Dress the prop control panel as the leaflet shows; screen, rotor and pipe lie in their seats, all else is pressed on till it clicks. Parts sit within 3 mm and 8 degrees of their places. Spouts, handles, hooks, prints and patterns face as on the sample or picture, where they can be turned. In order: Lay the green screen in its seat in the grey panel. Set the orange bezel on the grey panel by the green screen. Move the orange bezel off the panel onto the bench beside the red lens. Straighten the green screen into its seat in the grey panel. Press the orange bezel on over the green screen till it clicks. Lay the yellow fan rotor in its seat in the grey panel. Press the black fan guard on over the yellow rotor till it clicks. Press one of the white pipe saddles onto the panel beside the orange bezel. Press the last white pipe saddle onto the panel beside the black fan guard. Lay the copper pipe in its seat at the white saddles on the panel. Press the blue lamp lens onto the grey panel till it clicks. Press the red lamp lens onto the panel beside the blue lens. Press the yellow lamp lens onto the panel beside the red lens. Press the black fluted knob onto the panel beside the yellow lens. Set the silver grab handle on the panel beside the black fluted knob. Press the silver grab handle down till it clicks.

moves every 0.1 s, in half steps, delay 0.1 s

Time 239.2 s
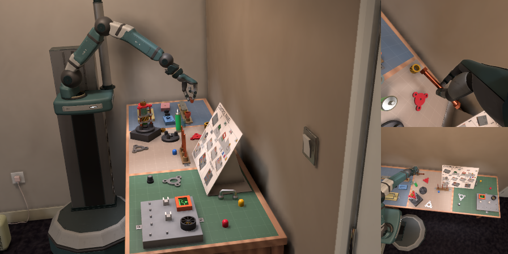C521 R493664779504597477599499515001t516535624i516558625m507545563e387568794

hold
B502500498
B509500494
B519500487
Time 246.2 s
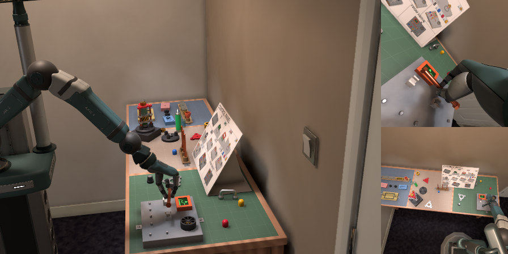C521 R474688575505599484599497514001t517535624i516558625m507545563e378577580

B560502535
B553501530
B542501525
B528500517
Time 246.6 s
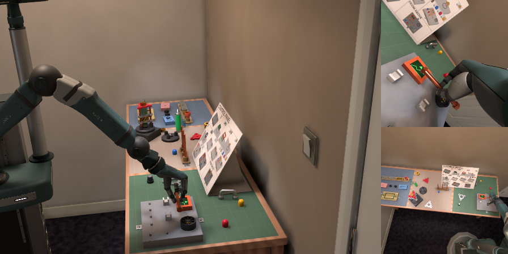C521 R482688567506599485597497524001t517535624i516558625m507545563e386577563

R500498502500502500500 B513500509
hold
hold
hold
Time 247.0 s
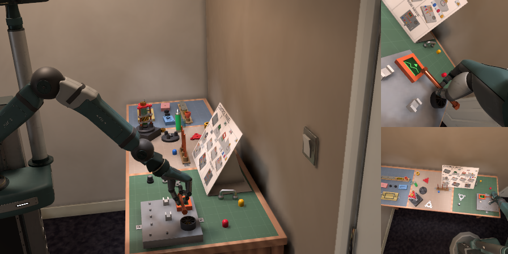C521 R485688565506599485597498526001t517535624i516558625m507545563e389577558

hold
hold
hold
R486494513502500500500 B500500500
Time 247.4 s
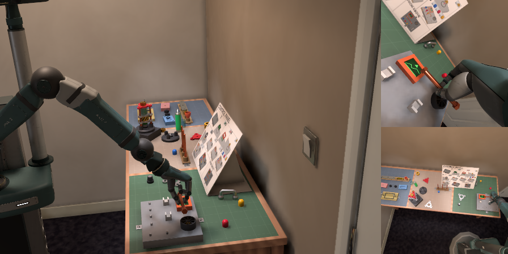C521 R485688566506599485597498526001t517535624i516558625m507545563e389577558

R472488528506502501500
R454482544509504504500
R441478554511504505500
R436482558511504505500
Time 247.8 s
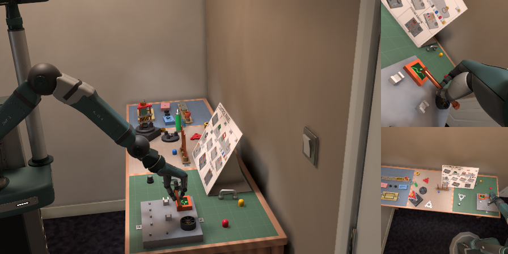C521 R479686571505599489597498525002t517535624i516558625m507545563e386574560

R440492553511504507500t501508498i501493497
R458512535t501507498
R481528518503500503500t501509497i501492497
R494524507t501507498i501494498
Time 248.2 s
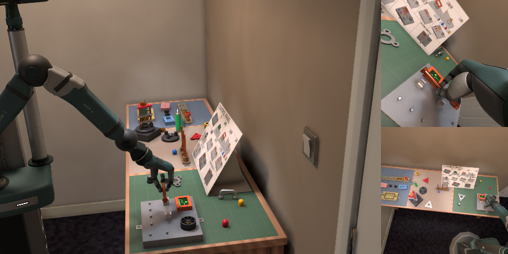C521 R468685581502600495597499522001t517535625i516557625m507545563e379569563

hold
hold
R500500500
hold
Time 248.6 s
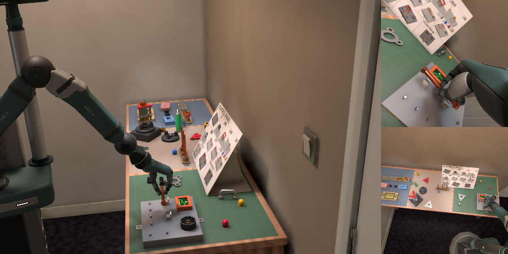C521 R467688581501600496597500523001t517535624i516558625m507545563e381570563

hold
hold
R506512491498500501500
R515526483495498503500
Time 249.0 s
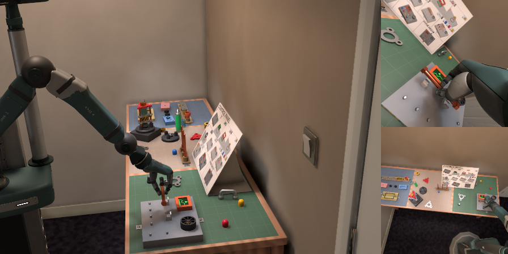C521 R467688582501600496597500523001t517535624i516558625m507545563e381570564

R517534482
R512534486496498501500
R506530491
R501526494
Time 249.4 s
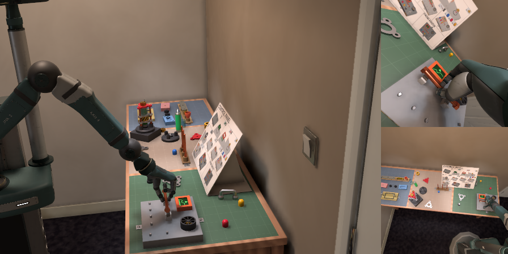C521 R470694578500600493597502524001t517535624i516558625m507545563e386574563

R500522498
R498520500
R500512500
R500504500
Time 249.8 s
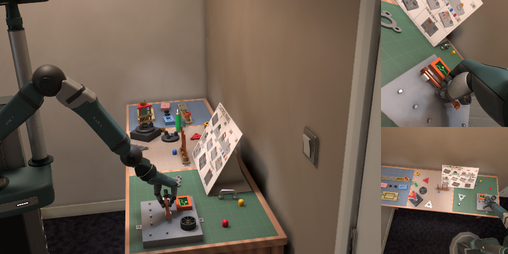C521 R470699578500600493597502524001t517535624i516558625m507545563e388577563

Ri500493498
hold
Rt501508498i501492498
Rt501510497i502490497
Rt501511496i502489496m500500499
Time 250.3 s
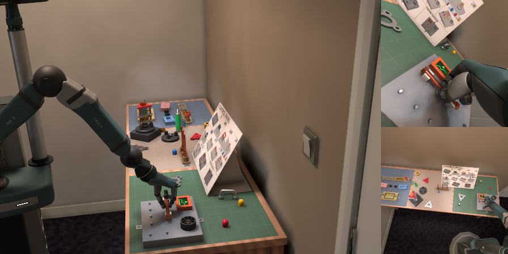C521 R470699578500600493597502524001t517535624i516558625m507545563e389577563

Rt501513496i502488496
Rt501514495i502486494
Rt501515495
Rt501511496i502489496
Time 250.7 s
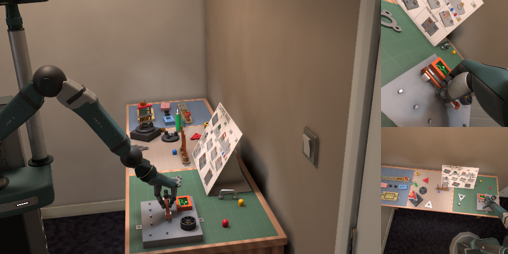C521 R470700578500600493597502524001t517536624i516557625m507545563e389577563

Rt501504499i501497499
Rt500499500i500501500
Rt500497500i499503500
Rt500495500i499505500
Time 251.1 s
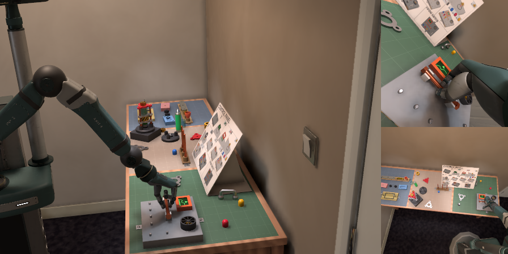C521 R470700578500600493597502524003t517534624i516559625m507545563e389577563

hold
Rt500497500m500500502
Rt499499500m500497504
R500500500t499499500i500501500m500499504
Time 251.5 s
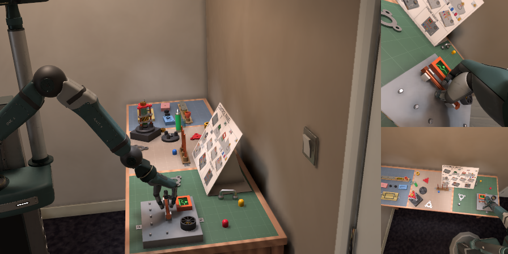C521 R470700578500600493597502524009t517530624i515563625m507545563e389578563

Rm499499507
Rt499499500m499501505
Rm500500503
Rt499500500m500500502
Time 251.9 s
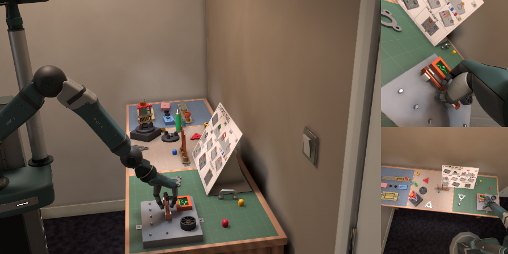C521 R470700578500600493597502524010t516529624i515564625m506544570e389578563

Rm500500502
hold
R500496500m500500502
R500480500m500500502
R500462500t500495500i500506500
R498440500
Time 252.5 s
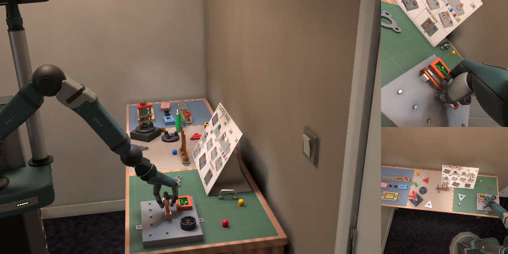C521 R470697578500600493597502524010t515529624i515564625m506543573e388577563

R498430500t500495500m500500501
R500434500
R500452500
R500474500
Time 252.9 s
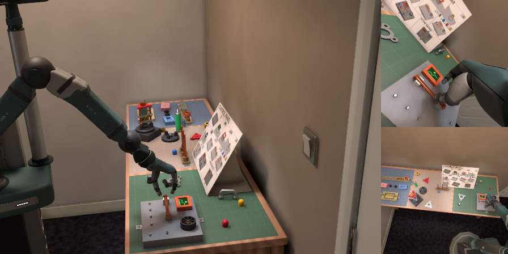C521 R470684578500600493597502524018t515524624i515570625m506544574e381570562

hold
hold
hold
B497500501
B489500503
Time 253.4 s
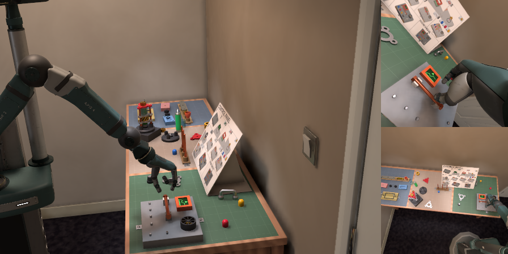C521 R470682578500600493597502524018t515524624i515570625m506544574e380569562

B476500507
B463500511
B452499515
B443499518
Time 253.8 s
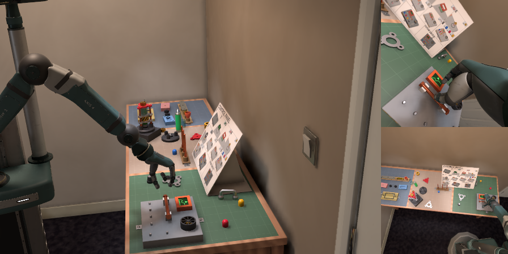C521 R467683588500600493597502525018t515524624i515570625m506544574e377569571

B437499519
B433499519
B432499520
B433499519
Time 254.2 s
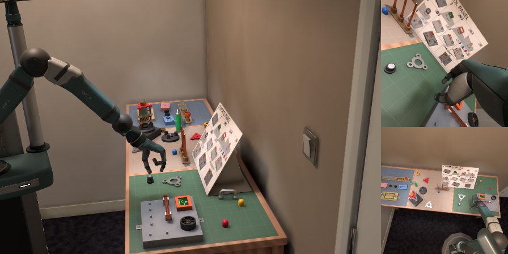C521 R457682619500600493595502530018t515524624i515570625m506544574e368569597

B437499518
B445499517
B454499514
B465499510
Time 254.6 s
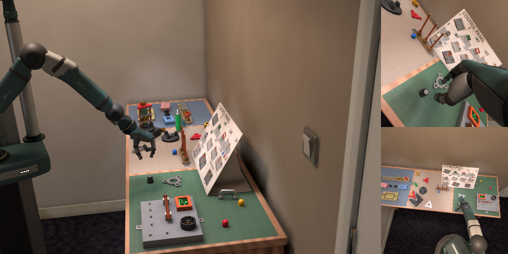C521 R444682651501600492593502536018t515524624i515570625m506544574e357569624

B478500506
B490500502
hold
hold
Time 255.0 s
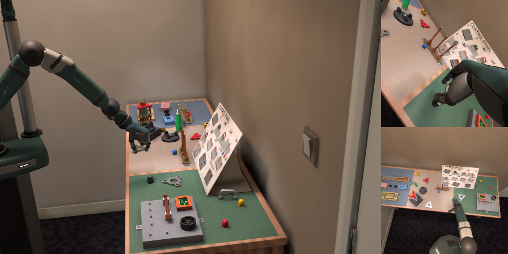C521 R439682663501600492593502538018t515524624i515570625m506544574e352569634

hold
hold
hold
hold
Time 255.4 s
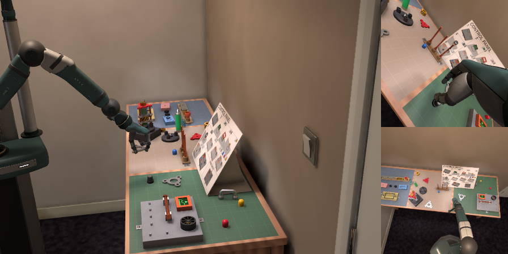C521 R439682663501600493593502537018t515524624i515570625m506544574e352569634

R511502515497492497500
R525504533493484494500
R539508551490476489500
R546508563489470487500
